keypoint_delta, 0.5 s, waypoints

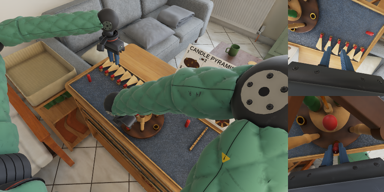R -64 725 400, 14 98 16, 76 0 -65, 16. L -136 579 668, 0 100 0, -81 0 59, 27. Camera 1566, 1 79 61, 100 -2 0

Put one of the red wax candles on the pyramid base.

R501512500511500490487501510 L500500500
